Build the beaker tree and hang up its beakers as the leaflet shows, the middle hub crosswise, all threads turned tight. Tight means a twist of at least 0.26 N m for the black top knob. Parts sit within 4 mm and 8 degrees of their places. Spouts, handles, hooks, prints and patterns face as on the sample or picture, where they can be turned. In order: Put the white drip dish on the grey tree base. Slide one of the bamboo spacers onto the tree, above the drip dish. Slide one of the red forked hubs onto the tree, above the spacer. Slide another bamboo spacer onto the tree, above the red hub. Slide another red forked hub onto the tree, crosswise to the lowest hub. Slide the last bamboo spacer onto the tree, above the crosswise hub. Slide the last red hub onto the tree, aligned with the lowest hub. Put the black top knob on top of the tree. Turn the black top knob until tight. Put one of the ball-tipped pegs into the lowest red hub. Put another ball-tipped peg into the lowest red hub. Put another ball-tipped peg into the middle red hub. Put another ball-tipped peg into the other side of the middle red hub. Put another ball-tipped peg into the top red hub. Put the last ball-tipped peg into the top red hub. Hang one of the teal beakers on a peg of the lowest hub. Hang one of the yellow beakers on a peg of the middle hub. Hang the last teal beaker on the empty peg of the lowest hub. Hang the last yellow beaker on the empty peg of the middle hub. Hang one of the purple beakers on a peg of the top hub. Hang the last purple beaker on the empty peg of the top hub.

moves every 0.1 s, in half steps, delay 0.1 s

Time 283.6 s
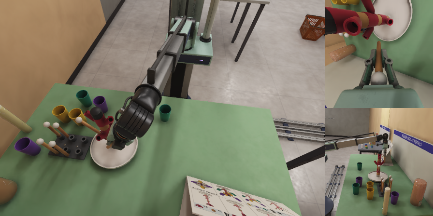C555 R461638308451587512586550491013e491593324

R575558563512500526500
R543562556511500520500
R511554540
R494542523
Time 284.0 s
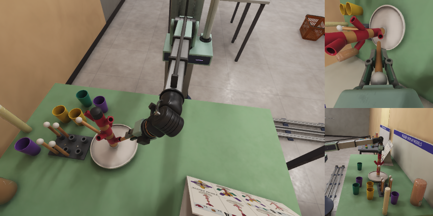C555 R472647318439578517578562494013e510606332

R490526511
hold
hold
hold
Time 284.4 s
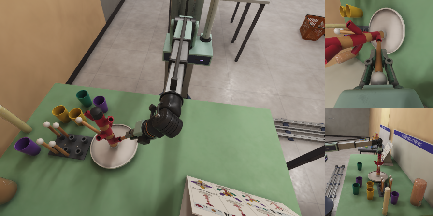C555 R471652320438577518577563495013e510612334

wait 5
R494508501
R487516504
R481522505
R479524507
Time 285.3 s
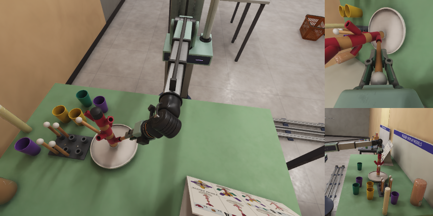C555 R470653320438577518577563495013e510613334

R479524507
R478526509
R479526507
R474532508
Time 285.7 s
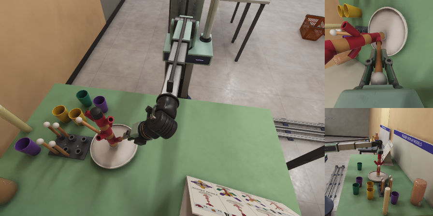C555 R467656321438577518577563495013e507616335

R472534508502502500500
R472534508
R474530508
R479526507500500500500
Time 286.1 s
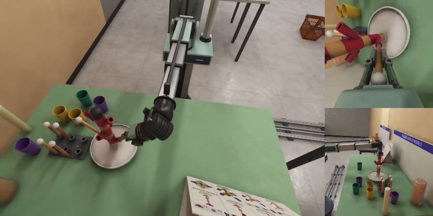C555 R464661322438576519577564495013e505620336

R483518505
hold
hold
R496504501
R500500500500500500524
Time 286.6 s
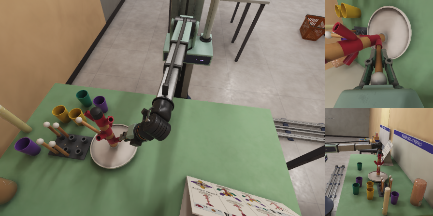C555 R463662323438576518577564495013e503621336

hold
R500498500
hold
hold
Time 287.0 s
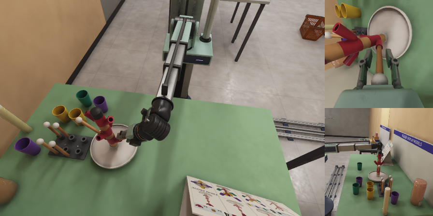C555 R462662323438576519577564495037e503621336

hold
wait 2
R509490497
R517478493
R530464491
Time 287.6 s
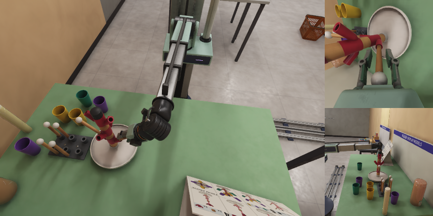C555 R463662323438576519577564495037e503621336

R541452487
R553436485
R561422484502498500500
R560414504508490503500
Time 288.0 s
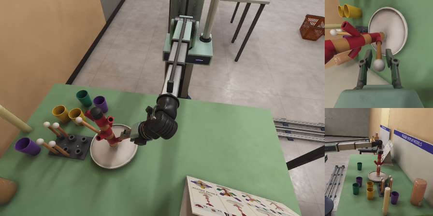C555 R469655321438576518577564495037e508615335

R546420530517482507500
R517440554525474510500
R489460567529468511500
R464480569530466513500
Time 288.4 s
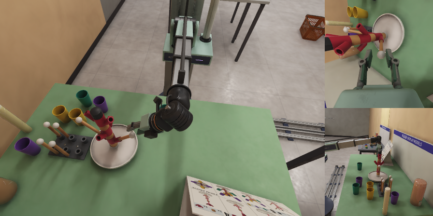C555 R477642324434573518575566505037e517605337

R448490568530464513500
R440498567532464513500
R435502564532464513500
R431506561532464515500
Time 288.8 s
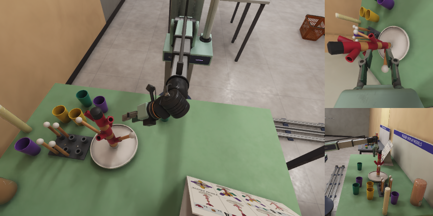C555 R470640334426565516567568531037e515607349

R429508559530464515500
R428512557530464515500
R426514555530464515500
R425516548532464515500
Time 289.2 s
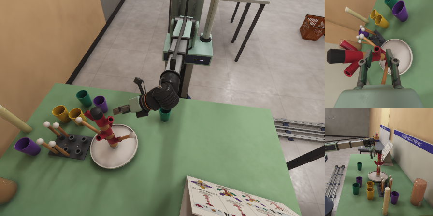C555 R458641344418557511553565554037e510613362

R426518544532464513503
R427522538530464513500
R427526534530464513500
R428530529530464513500
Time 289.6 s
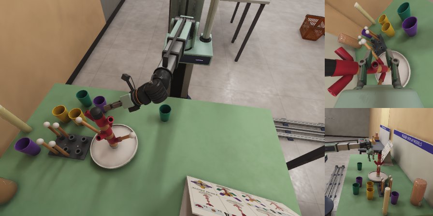C555 R446644351413549503535558574037e502619373

R429532523530464513500
R428534518532464513500
R429536514532464513500
R427538510532464513500
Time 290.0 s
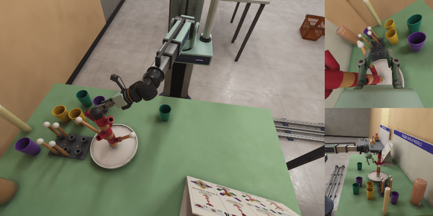C555 R434648355410542493515546588040e494627382

R428542504530464513500
R425542498530464513500
R424546491532464513500
R420546483532464513500
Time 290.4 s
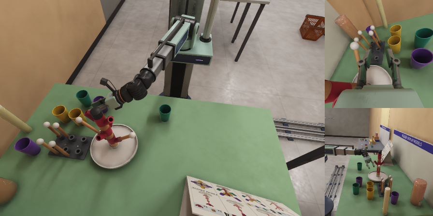C555 R423655356409537482494530595040e485635389

R413550473532466513500
R405552462530468513500
R400552453528470513500
R402546453523478510500
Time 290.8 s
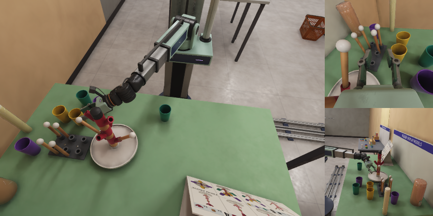C555 R409663352411535471474511596040e472643390

R414540459515486507500
R432530468
R451520480
R469510489
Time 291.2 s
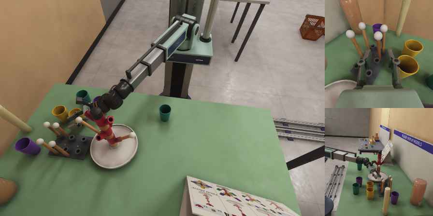C555 R395669345412534466464500593040e458649385

hold
hold
hold
hold
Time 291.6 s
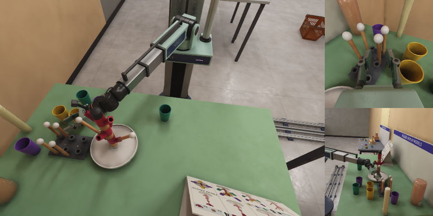C555 R391671343412534466464500593040e455650384

R490506496
R481510493500498498500
R466516486
R456518485
R456518485
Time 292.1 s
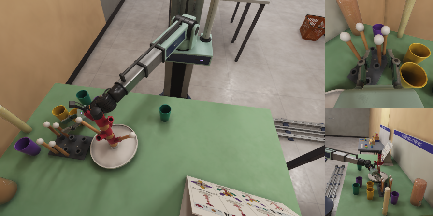C555 R388672342413534465463500593040e452651383

R460516485
R470512487
R475510490
hold
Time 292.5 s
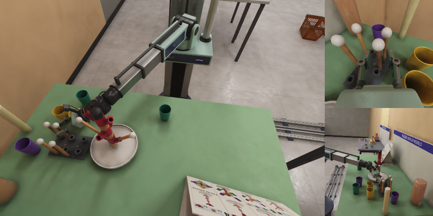C555 R382675340413534465463500593040e446653380

hold
hold
R498500500500500500460
hold
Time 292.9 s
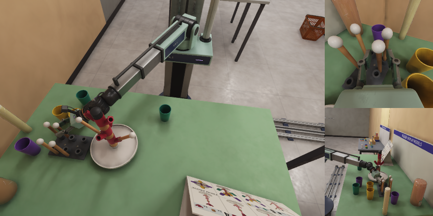C555 R380675339413534465463500593040e444654379

hold
hold
hold
hold
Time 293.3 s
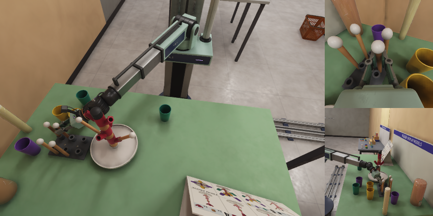C555 R380675339413534465463500593012e444654379

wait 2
R500486500
R500472500
R500450500
R502432502
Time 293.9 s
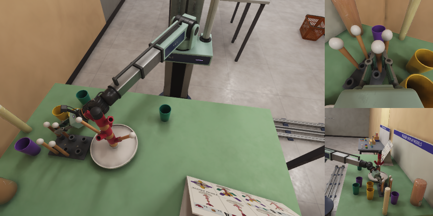C555 R380674339413534465463500593012e444652379

R502410512505494497500
R507392521509488493500
R516382511516484489500
R531380487523482486500
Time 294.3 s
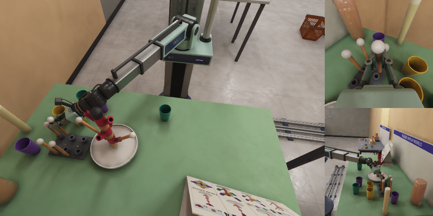C555 R380661340414537464461499592012e444640381

R544388455529484485500
R556398430531486485500
R565410416531488485500
R570418408531490487500
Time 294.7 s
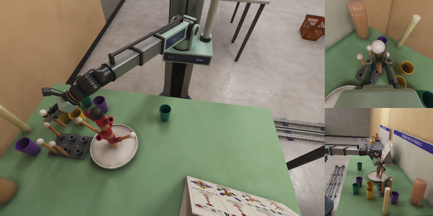C555 R386643336421548463452490587012e446619377

R575428405531492487500
R579434402530492489500
R586444401530494489500
R591450402530494491500
